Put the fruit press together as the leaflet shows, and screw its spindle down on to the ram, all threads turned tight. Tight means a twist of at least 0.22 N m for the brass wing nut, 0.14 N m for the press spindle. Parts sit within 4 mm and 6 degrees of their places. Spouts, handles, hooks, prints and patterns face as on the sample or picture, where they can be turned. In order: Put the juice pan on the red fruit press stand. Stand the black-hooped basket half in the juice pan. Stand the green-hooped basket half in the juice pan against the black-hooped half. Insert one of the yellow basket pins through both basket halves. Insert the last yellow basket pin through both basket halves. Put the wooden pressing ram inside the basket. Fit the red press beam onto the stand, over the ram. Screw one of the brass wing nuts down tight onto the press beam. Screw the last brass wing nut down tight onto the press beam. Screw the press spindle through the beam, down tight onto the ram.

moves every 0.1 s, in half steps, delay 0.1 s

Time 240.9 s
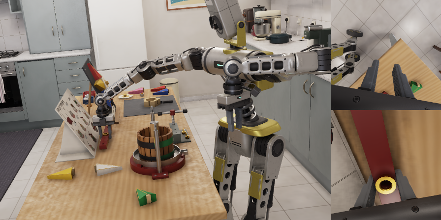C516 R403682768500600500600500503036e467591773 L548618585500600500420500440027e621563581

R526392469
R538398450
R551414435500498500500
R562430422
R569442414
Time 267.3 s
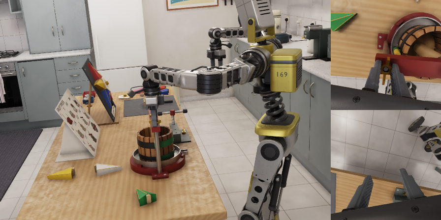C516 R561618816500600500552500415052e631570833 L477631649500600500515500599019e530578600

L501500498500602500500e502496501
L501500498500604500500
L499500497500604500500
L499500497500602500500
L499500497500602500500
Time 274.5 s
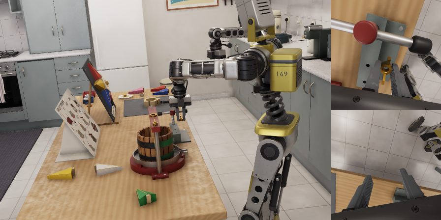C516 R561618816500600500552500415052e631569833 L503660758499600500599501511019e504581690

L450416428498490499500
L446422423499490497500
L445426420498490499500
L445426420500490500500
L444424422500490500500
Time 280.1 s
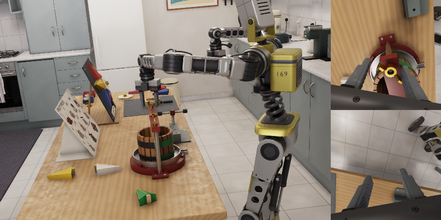C516 R561618816500600500552500415052e631570833 L469630713500600501594500465058e501568649

L446500487498476499500
L455500516500476500500
L470500538499476502500
L490500547499478502500
L509500546502478501500
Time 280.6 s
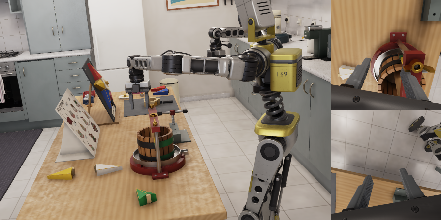C516 R561618816500600500552500415052e631570833 L457630713500600499600500490059e499570657

L531500535502476501500
L547502518500476500500
L550500488500476500500
L543500462500476500500e508488443
L529500445500476500500e510488439
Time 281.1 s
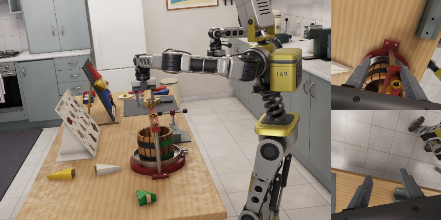C516 R561618816500600500552500415052e631570833 L467630717500600500599500513058e500568651

L512500440501476498500
L486502442499476497500
L464500453498476499500
L454500480500476500500
L452500508500476500500
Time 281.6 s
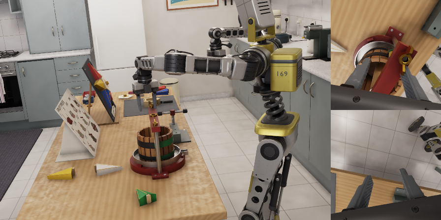C516 R561618816500600500552500415052e631569833 L465630703500600500593500536059e502568643

L463500530500476500500
L477500542499476502500
L499500547499476502500
L524502545500476500500
L546502525500476500500
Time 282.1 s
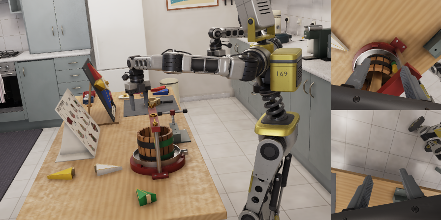C516 R561618816500600500552500415052e631569833 L459630712500600500582500557058e500568654

L557500499500476500500
L554500475502476501500e511484451
L545500458500478500500
L527500446500476500500
L505500441500476500500
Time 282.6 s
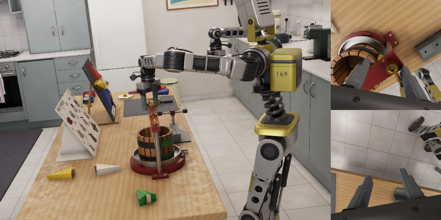C516 R561618816500600500552500415052e631569833 L472630708500600500568500574059e503565641

L477500454499476497500
L458502473499476497500
L452502497500476500500
L456500517499476502500
L468498537499476502500
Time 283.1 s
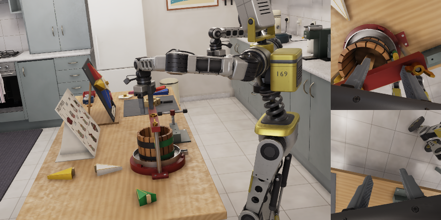C516 R561618816500600500552500415052e631569833 L465631700501600500551499586059e503567639

L487500550500476500500
L518502546500478500500
L543500534500476500500
L558500515502476501500
L560500494500476500500
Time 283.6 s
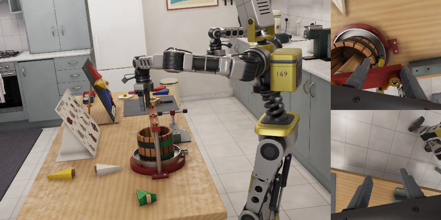C516 R561618816500600500552500415052e631569833 L467631711500600500527500596058e501565647

L555500473500476500500e514486457
L542500464500478500500
L511500488
L481500519498496499485
L468500537
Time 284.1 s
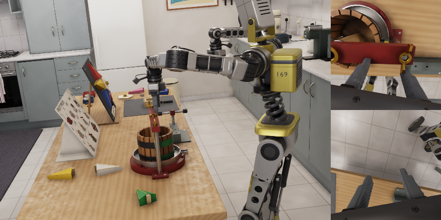C516 R561618815500600500552500415052e631570833 L477630707500600500510500599058e503564643

L471500537
L481502522
hold
hold
hold
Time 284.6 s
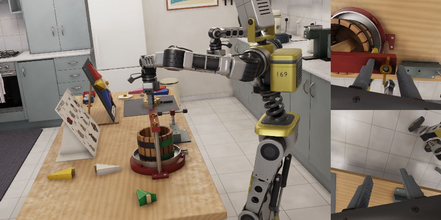C516 R561618816500600500552500415052e631570833 L472631713500600500510500599043e501564649

hold
hold
L500500500500500500460
L500500500500500500460
L500500500500500500470
hold
